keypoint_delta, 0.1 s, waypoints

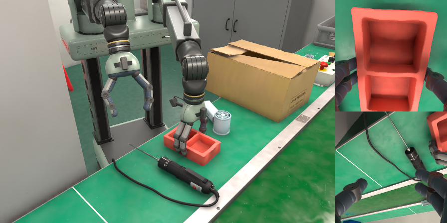R -105 393 645, 16 89 -44, 94 -1 33, 72, tips 0 -45 145, 12 44 147, -12 44 147. L 70 544 690, 0 100 0, 66 0 75, 89, tips 0 53 146, 12 -53 147, -12 -53 147. Camera 575, -1 53 85, 100 1 0

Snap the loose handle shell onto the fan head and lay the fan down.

R499500500498501499506499501t500500500i500502500m500500500 L500500500512501516488500484t500511500i500490500m500490500
